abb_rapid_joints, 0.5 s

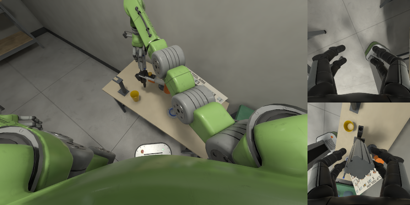R joints -21 70 19 18 52 -137 92, 671 28 1193, 0 0 -100, 95 -32 0, 59, tips 19 -37 146, 18 38 146, -18 37 146, -18 -37 146. L joints 66 -1 84 35 106 164 156, 267 616 1119, 0 0 -100, 44 -90 0, 65, tips 18 40 146, 18 -40 146, -18 -40 146, -18 40 146. Torso joints 825. Base. Camera 97 -3 1651, 45 -4 -89, -9 -100 0
T_ROB_R: MoveAbsJ [-20.8,70.0,19.4,18.4,52.0,-137.3,91.7], vmax, fine, tool0;
T_ROB_R: g_MoveTo 58.9;
T_ROB_R: Set_thumb [18.8,-37.2,146.2];
T_ROB_R: Set_index [18.4,37.7,146.5];
T_ROB_R: Set_middle [-18.4,37.3,146.4];
T_ROB_R: Set_ring [-18.4,-37.4,146.2];
T_ROB_L: MoveAbsJ [66.3,-1.1,84.5,34.9,106.4,163.6,156.2], vmax, fine, tool0;
T_ROB_L: g_MoveTo 64.8;
T_ROB_L: Set_thumb [18.4,40.3,146.2];
T_ROB_L: Set_index [18.4,-40.5,146.3];
T_ROB_L: Set_middle [-18.4,-40.4,146.2];
T_ROB_L: Set_ring [-18.4,40.1,146.5];
Set_torso [824.9];
Set_base [0.0,0.0,0.0];

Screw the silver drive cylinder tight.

T_ROB_R: MoveAbsJ [-20.8,70.7,12.7,27.3,56.4,-143.3,36.3], vmax, fine, tool0;
T_ROB_R: g_MoveTo 59.6;
T_ROB_R: Set_thumb [18.5,-37.5,146.1];
T_ROB_R: Set_index [18.4,37.8,146.5];
T_ROB_R: Set_middle [-18.4,37.7,146.3];
T_ROB_R: Set_ring [-18.4,-38.5,146.2];
T_ROB_L: g_MoveTo 65.3;
T_ROB_L: Set_thumb [18.4,40.7,146.2];
T_ROB_L: Set_index [18.4,-40.7,146.3];
T_ROB_L: Set_middle [-18.4,-41.3,146.2];
T_ROB_L: Set_ring [-18.4,40.8,146.5];
Set_base [0.1,0.1,0.0];
